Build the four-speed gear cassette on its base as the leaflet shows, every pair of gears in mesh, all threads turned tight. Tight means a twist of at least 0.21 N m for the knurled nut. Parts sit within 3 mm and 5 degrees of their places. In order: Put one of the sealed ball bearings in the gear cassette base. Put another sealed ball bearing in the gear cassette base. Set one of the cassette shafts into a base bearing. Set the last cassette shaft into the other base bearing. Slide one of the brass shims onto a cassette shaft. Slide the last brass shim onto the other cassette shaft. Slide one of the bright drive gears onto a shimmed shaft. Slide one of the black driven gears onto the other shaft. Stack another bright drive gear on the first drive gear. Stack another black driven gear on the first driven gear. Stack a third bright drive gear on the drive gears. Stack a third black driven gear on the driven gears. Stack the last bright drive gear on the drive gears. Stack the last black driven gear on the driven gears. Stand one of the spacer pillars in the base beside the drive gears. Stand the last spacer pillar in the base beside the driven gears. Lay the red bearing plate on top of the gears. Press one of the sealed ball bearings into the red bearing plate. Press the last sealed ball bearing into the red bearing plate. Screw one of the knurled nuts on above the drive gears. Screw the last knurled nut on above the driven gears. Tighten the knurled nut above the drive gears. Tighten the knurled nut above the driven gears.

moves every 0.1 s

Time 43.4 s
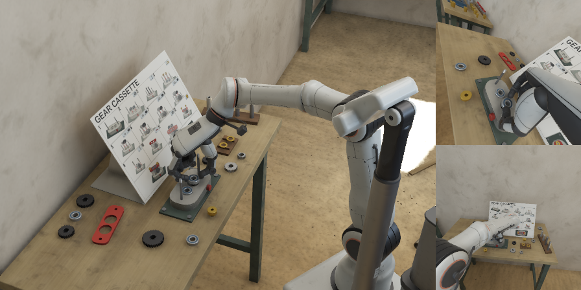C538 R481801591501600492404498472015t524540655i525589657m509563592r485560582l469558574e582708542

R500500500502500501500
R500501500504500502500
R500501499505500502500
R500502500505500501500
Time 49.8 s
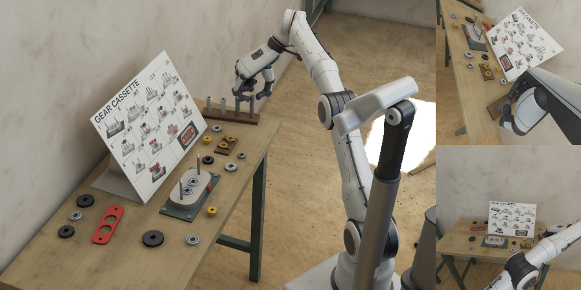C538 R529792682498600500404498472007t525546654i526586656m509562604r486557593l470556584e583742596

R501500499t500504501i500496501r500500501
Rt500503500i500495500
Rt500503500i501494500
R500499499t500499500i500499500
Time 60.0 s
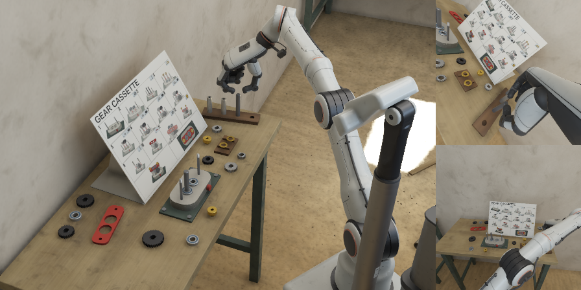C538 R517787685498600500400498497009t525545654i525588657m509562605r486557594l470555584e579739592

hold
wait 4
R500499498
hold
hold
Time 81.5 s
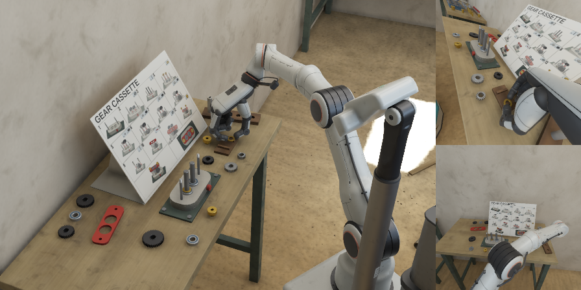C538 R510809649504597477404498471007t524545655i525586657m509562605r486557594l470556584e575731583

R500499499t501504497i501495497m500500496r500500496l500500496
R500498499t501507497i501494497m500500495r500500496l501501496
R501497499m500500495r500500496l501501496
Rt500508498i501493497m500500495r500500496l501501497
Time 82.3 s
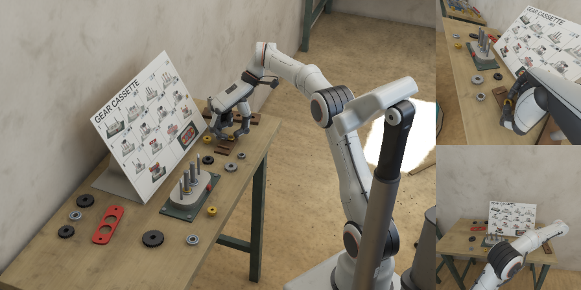C538 R510808649504597477404498471006t524546655i525585657m509562593r486558583l470558575e575731583

R500486497m500501496r500501496l500501497
R496478490500501500500
R491472481m500502498r499502498
R486471471500502500500
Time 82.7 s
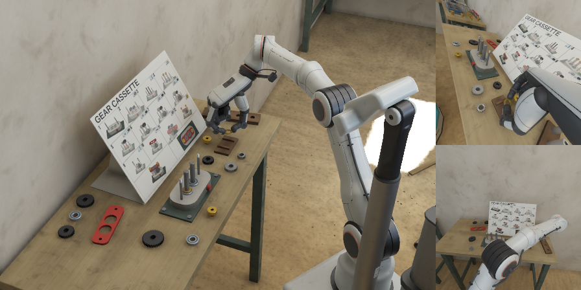C538 R507798643504597477404498472007t524546655i525585657m509564590r486560580l469559573e576727579

R484473464
R481475459500501500500
R480479458500502500500
R480482457500502500500
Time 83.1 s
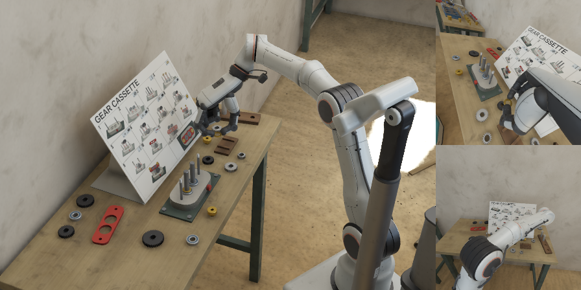C538 R500789628504597478403498475007t525546655i525585657m509564589r486560580l469559572e577718565

R480483457500502500500
R479485456
R480487456499501500500
R480490456499502500500
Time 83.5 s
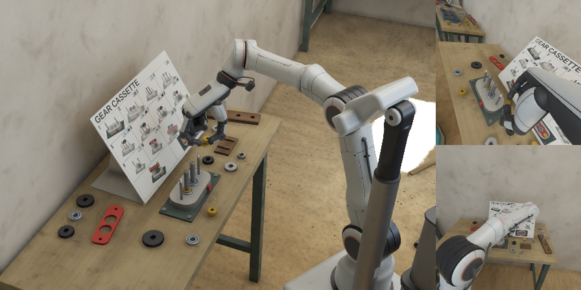C538 R489782606504597478403499478007t525546655i525585657m509564589r486560580l469559572e579712552

R481492458500502501500
R484496464500501501500
R487500471499501501500
R493505484
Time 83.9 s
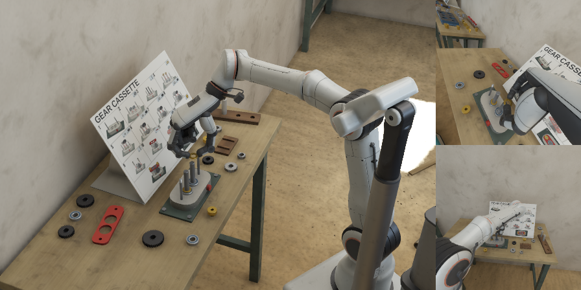C538 R482781593504597478402499479007t525546655i525585657m509564589r486560580l469559572e581709544

R498507494
R501505499
hold
hold
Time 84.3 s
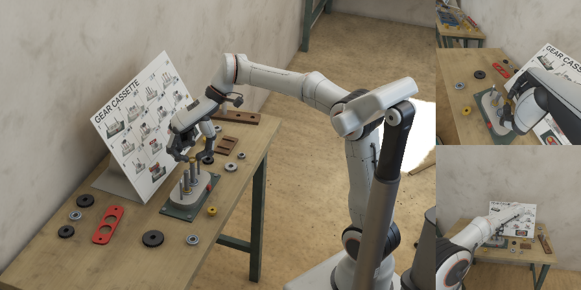C538 R481784591503597477402498479007t525546655i525585657m509564589r486560580l469559572e581709543

hold
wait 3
R500503501500501500500
R500507501500501501500
R500509500
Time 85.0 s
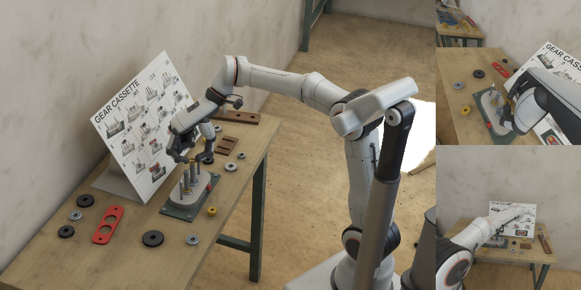C538 R481786592502597477402498480007t525546655i525585657m509564589r486560580l469559572e581709544

R501509500
R501514500
R501520500
R501525499
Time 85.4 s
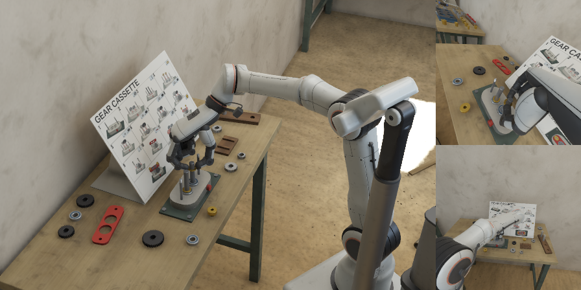C538 R481792592502597477402498480007t525546655i525585657m509564589r486560580l469559572e580709545

R502525500
R502523500
R501519500
R501513500
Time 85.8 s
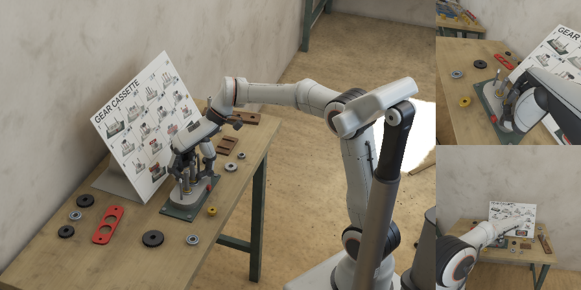C538 R481803592502597477402498480007t525546655i525585656m509564589r486560580l469559572e578710547

R501506500
R501502500
hold
hold
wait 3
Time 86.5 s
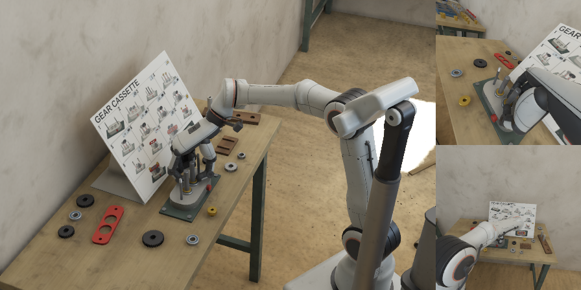C538 R481804592502597477402498480007t525546654i525585657m509564589r486560580l469559572e578710547

hold
R501501500t500503499i501496499
R501500500t500501500i500499500
R501499500t500499500i500501500
R501497500t500498500i500502500
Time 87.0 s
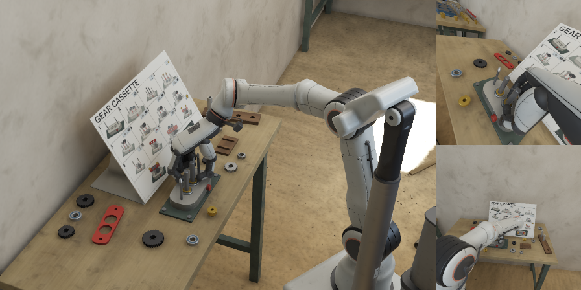C538 R481804592502597477402498480008t525546654i525586657m509564589r486560580l469559572e578710547

R501491500t500497500i500503500
R501483499t499496500i499505500m500499502r500499502l500499502
R502471499i499505499m500499508r500496504l500499504
R502461500i499503500m500497510r500498508l500498504
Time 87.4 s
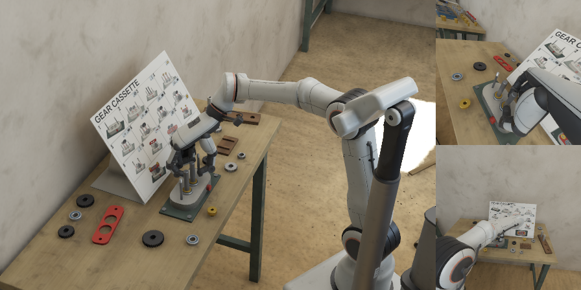C538 R481799592502597477402498480013t525542654i525590657m509563591r486559581l469558574e580710545

R505459504m500499510r500499506l501498508
R511465510499499500500m500500507r500500504
R522479522499497499500m499501505r500500503l501499506
R532494533499496499500t500500501r500500503l501500502
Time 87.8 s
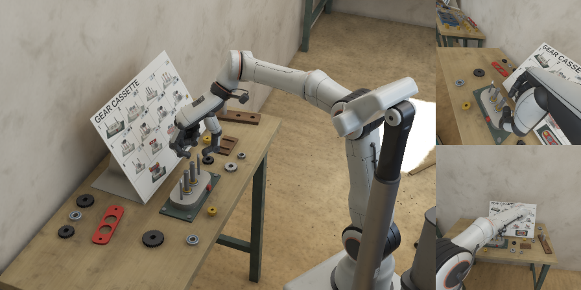C538 R486782597502597477402497478015t524541654i524592657m509562604r486557589l469556583e582709545

R537507538499497499500r500500503l501500502
R538514539499497499500m500500501r500500503
R537520538499496499500
R536524538499496499500
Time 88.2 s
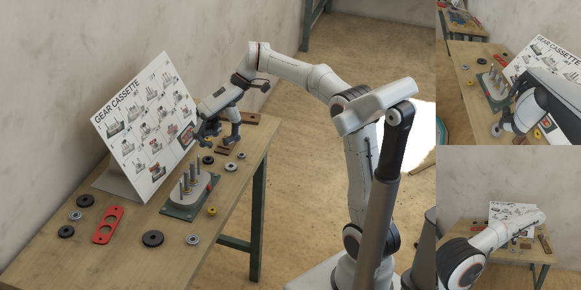C538 R502787613504597476404497474015t524541655i524593657m509562605r486557593l470556585e582712554

R534528535499497499500
R533532533499497499500
R527534528500496499500
R521535521500497499500
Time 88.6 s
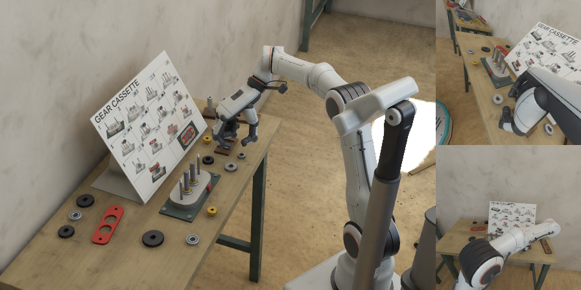C538 R516801627505597475405497469015t524541655i524593657m509562605r486557593l470556585e581717566

R512528511500498499500
R505519504
R501509500
hold
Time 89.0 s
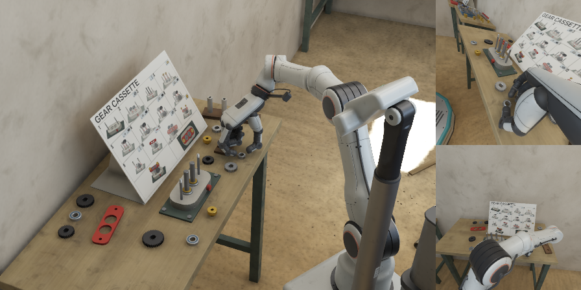C538 R519810631506596474406497467015t524541655i524593657m509562605r486557593l470556585e581720571

hold
hold
hold
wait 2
R500503500t500505500i501494500
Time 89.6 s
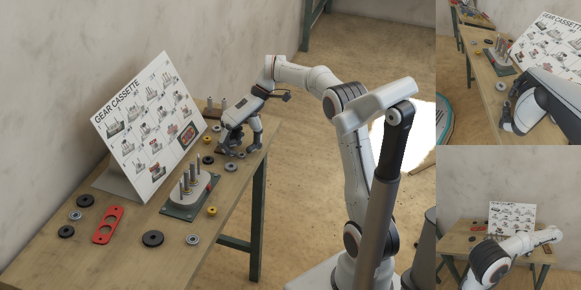C538 R519810630506597475406498467015t524541655i524593657m509562605r486557593l470556585e581720570

R500506500
R500505499i501494500
Rt500502500i501494500
Rt500499499i500497499
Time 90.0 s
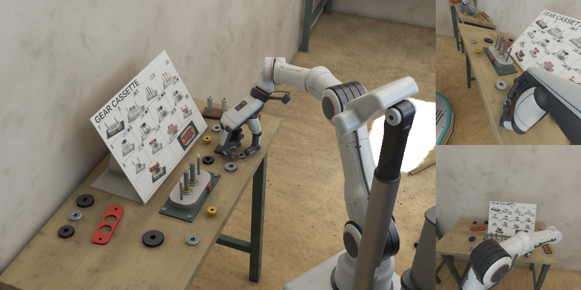C538 R518812630506597475406497467008t524545655i525586658m509562605r486557593l470556585e580720571

Rt500502498i500497498m500500498r500500498l500500498
R501499500t500505498i500495498m500500496r500501497l500500497
Rm500500496r500501496l500500496
R501498499t501506498i501495498m500500496r500501497l501501497
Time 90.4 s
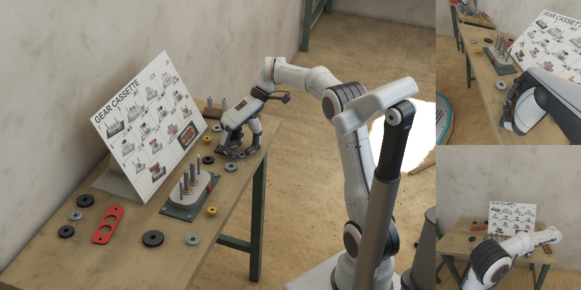C538 R518812631506597475406498467008t524544655i525585657m509562602r486558590l470556582e580720571

R501498499i501494497m500500495r500500496l501501496
Rt501507497r500501496
R500497500m500500496r500501496l500501497
R500496499m500500496r500501496l500501497
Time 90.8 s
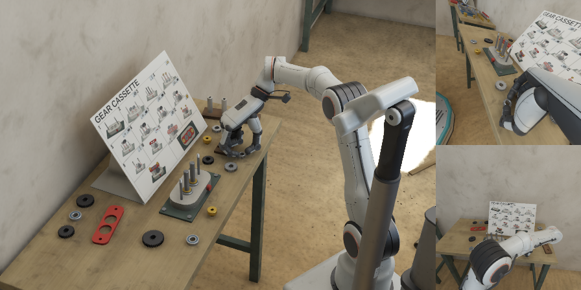C538 R518811631506597475406498467008t524544655i525585657m509562595r486559585l470558577e580720571

R500495499
R500492499m500501496r499501496l500501497
R499486498
R495477492
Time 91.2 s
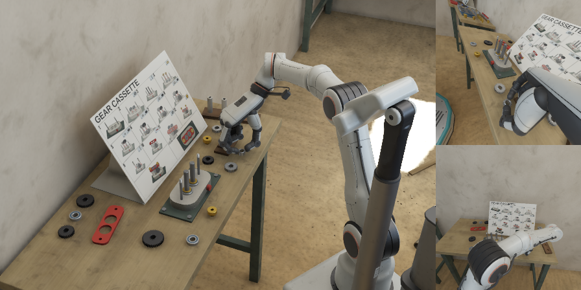C538 R518806630506597475406497467009t524544655i525585657m509563591r486559581l469559573e581719570

R489469484500499499500m500501498r500502498l500501499
R481467476
R476470470t501508497i501493497
R473473466
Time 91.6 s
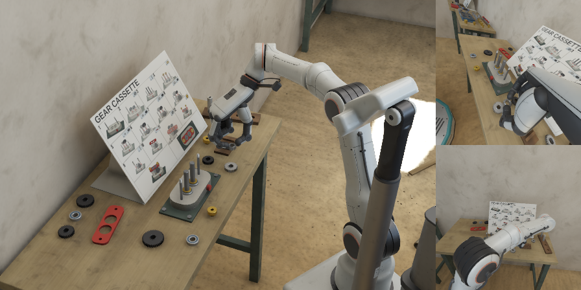C538 R509793619508597475406499466009t524544655i525585657m509564589r486561579l468560573e580715562

R471475464
R470478463
R470481463t501509496i502492496
R470483463t501510496i502491495
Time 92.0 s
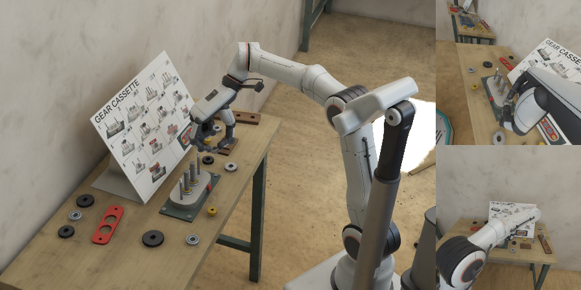C538 R495784603508597475406499466009t524544655i525585657m509564589r486561579l468560573e580712553

R470485462t501512496i502489495
R470487462t502513495i502488494
R470489463t502514494i502487494
R474495469t501515493i502486493
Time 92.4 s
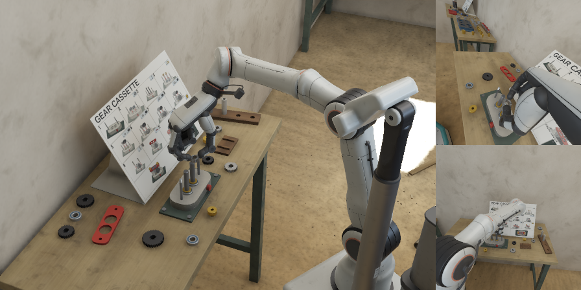C538 R483780589508597476406500466009t525544655i525585657m509564589r486561579l468560573e578710546

R481499476t501515493
R490504486
R497507495
R501506500
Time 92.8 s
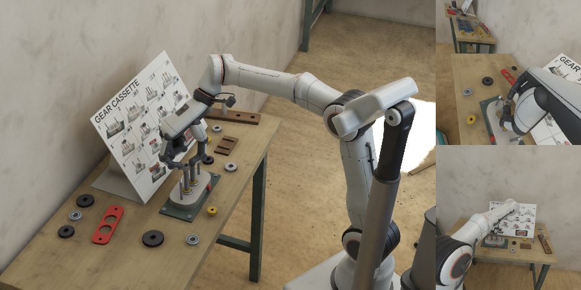C538 R477782582508597475406499466009t524544655i525585657m509564589r486561579l468560573e578710544

Rt501511495i502490495l501500499
Rt501507497i501493497
hold
R501499500
